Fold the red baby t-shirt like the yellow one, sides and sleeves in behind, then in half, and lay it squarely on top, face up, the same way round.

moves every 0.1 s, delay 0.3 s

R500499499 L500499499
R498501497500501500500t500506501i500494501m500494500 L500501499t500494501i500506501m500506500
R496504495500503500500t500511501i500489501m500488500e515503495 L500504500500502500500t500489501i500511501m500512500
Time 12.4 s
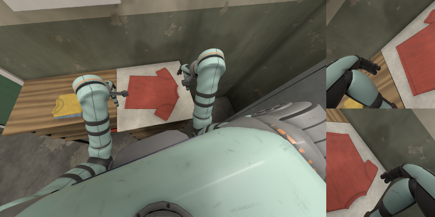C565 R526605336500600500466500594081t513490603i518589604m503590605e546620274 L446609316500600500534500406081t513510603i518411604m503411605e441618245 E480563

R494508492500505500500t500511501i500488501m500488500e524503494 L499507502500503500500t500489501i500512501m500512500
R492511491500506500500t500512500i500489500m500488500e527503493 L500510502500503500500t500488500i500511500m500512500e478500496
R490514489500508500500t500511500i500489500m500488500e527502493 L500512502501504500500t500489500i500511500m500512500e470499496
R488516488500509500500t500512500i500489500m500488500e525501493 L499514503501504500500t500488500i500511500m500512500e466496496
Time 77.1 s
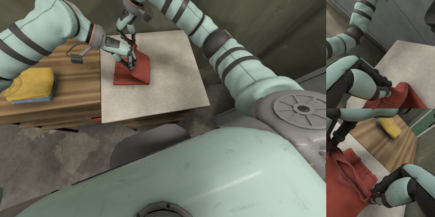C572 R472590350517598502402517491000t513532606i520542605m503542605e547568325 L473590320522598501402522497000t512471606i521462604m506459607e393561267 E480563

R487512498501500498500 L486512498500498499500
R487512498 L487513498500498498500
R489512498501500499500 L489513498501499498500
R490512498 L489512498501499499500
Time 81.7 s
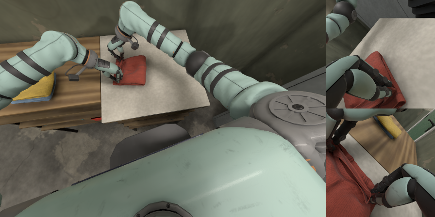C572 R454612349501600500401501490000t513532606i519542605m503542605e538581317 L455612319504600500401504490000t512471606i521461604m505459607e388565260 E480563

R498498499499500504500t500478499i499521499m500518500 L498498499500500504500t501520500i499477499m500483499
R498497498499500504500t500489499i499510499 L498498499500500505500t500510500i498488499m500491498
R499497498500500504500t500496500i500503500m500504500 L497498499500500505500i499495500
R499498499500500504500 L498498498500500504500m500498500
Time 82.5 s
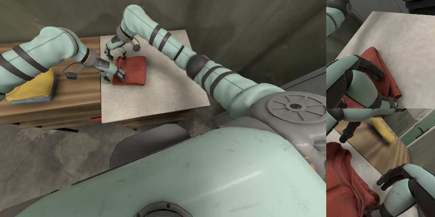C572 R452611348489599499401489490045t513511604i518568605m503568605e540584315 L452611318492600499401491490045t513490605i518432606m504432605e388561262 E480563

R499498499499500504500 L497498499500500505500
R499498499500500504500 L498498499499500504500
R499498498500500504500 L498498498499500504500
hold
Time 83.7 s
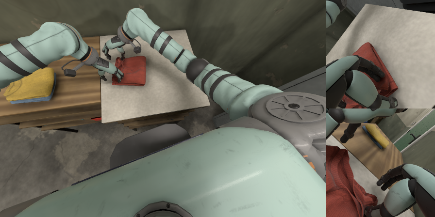C572 R450611348481598498402481490044t513511604i518567605m503568605e540586314 L449611318481598498402481490044t513489605i518432606m504432605e389557263 E480563

R496498498 L495499499
R496498498 L494498499
R496498498 L493498500
R495499498 L493498500
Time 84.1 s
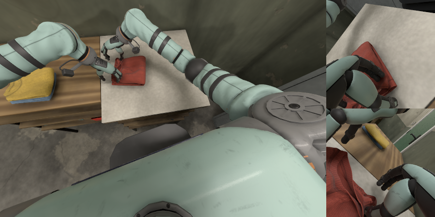C572 R448611348481598498402481490044t513511604i518567605m503568605e538586314 L447611318481598498402481490044t513489605i518432606m504432605e388557262 E480563

R494499498 L492498499
R493498498 L491498499
R492498498 L491497499500500499500
R492496498 L490495500
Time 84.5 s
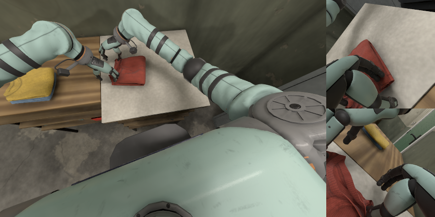C572 R445611347481598498402481490044t513511604i518567605m503568605e536585314 L443611318481598498402481490044t513489605i518432606m504432605e386557261 E480563

R491495498500500499500 L489494500501499498500
R493494498 L490493499501499496500
R497492499501500499500 L490492498501498495500
R500490499501500498500 L491490499501498495500
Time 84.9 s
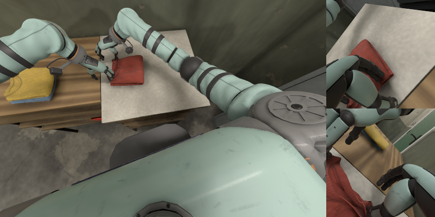C572 R441610347482598498402482490044t513511604i518567605m503568605e532583314 L439609319484599498402483490044t513489605i518432606m504432605e384556258 E480563

R502488499 L492489499501498495500
R504488499500500499500 L493489499500498495500
R505488499 L494489499500498495500
R506488499500500499500 L495489499501498496500
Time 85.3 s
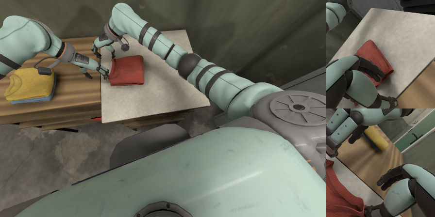C572 R440607347484599499402484489044t513511604i518567605m503568605e531581315 L435606318492600499401492487044t513489605i518432606m504432605e382556254 E480563

R506488499 L496490499501499497500
R506489499 L496491499500499497500
R506491499500500499500 L497492499500499498500
R504494499
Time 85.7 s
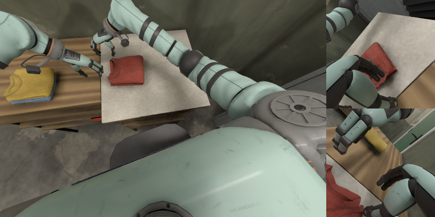C572 R442602347485599499402485490044t513511604i518567605m503568605e532579316 L432602318498600500401498484044t513489605i518432606m504432605e380555251 E480563

R502497499
hold
hold
hold
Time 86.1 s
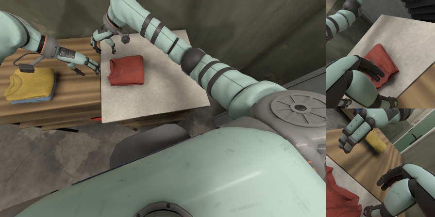C572 R443600347486599499402486490044t513511604i518567605m503568605e533578317 L431600318500600500401500483044t513489605i518432606m504432605e379555250 E480563

R504498498 L500497499500499500500
R507497497 L498496499
R508497497 L497496498500499500500
R509497496 L497496498500498500500
R511497495 L496495498500498500500
R513498495500501500500 L495495498500498500500
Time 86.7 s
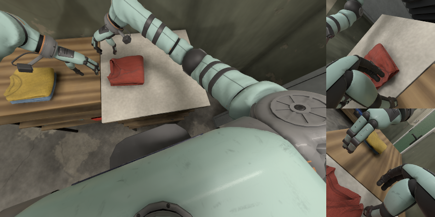C572 R445600346486599499402486490044t513511604i518567605m503568605e535579317 L430599318500600500402500482044t513489605i518432606m504432605e379554249 E480563

R514498496 L495495498500498500500
R514497495 L494494498500497500500
R515497495 L493494498500497500500
R516498494499500499500 L493494498500497501500
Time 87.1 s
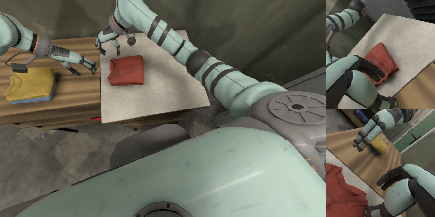C572 R450599344486599499401486490044t513511604i518567605m503568605e541582318 L427598318501600500402500479044t513489605i518432606m504432605e377553248 E480563

R517498494 L492493497500497501500
R517498494 L492493497500497500500
R517498495500501500500 L492493497500497500500
R517498495 L491493498500497500500
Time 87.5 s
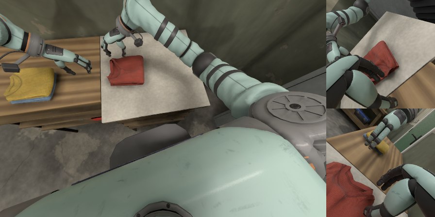C572 R457599342487599499401487491044t513511604i518567605m503568605e547583318 L423596317500600500403500474044t513489605i518432606m504432605e376551245 E480563

R517499494 L492493498500497500500
R518499494500500499500 L492493497500497500500
R518500495 L491493497500497500500
R517501495 L492494497500496500500
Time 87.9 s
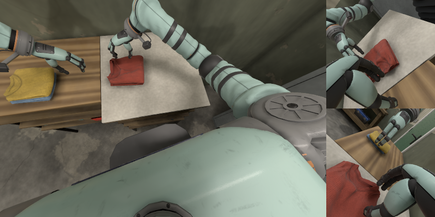C572 R464599340487599499401487492044t513511604i518567605m503568605e554585317 L419593316500600500405500470044t513489605i518432606m504432605e375550242 E480563

R516503495 L492494497500496500500
R515503495 L492494498500497501500
R514504496 L493494498500498501500
R514504496 L494494498500498500500
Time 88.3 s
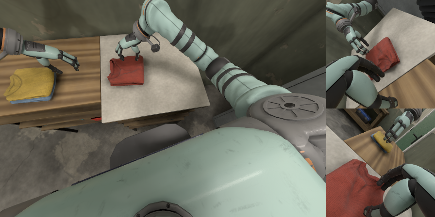C572 R471600338488599499401488492044t513511604i518567605m503568605e561587316 L415591315501600500407501464044t513489605i518432606m504432605e373548239 E480563

R513504496 L494494498500497500500
R511504497 L495495498
R510504497 L496495498500498500500
R509503497 L496496498500498500500
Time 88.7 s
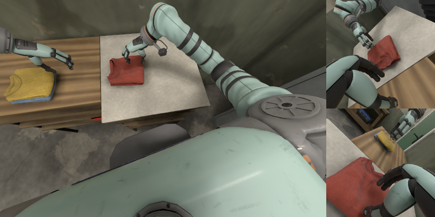C572 R477602336488599499401488492044t513511604i518567605m503568605e567589314 L412589315500600500408500461044t513489605i518432606m504432605e372546237 E480563

R508502498 L496496498
R506502498 L497496499500499500500
R504501498
R502499499
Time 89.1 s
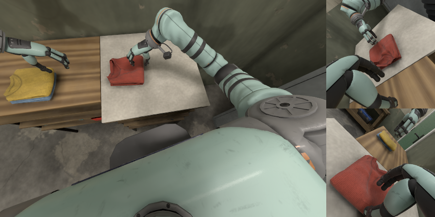C572 R481604336488599499401488492044t513511604i518567605m503568605e571590312 L409588314500600500409500459044t513489605i518432606m504432605e372545236 E480563

hold
hold
R500500499
R500502499
R500504500
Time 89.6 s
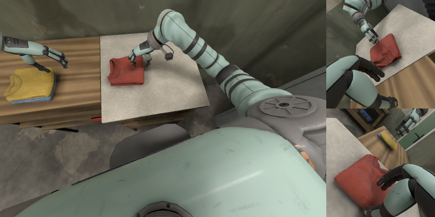C572 R482605335488599499401488492044t513511604i518567605m503568605e572590312 L409587314500600500409500458044t513489605i518432606m504432605e372545236 E480563

R500505500
R501506500
R501507500
R500508500
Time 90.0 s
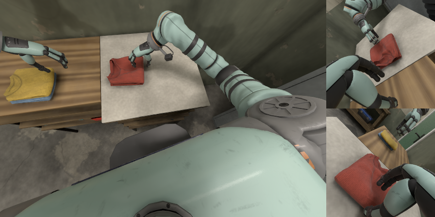C572 R481607335488599499401488492044t513511604i518567605m503568605e571591311 L409587314500600500409500458044t513489605i518432606m504432605e372545236 E480563

R500508500
R500506500
R500505500
R500504500
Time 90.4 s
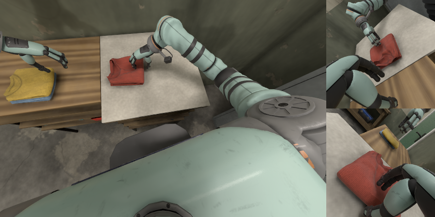C572 R481611336488599499401488492044t513511604i518567605m503568605e571593310 L409587314500600500409500458044t513489605i518432606m504432605e372545236 E480563

R501503499
R501501499
hold
hold
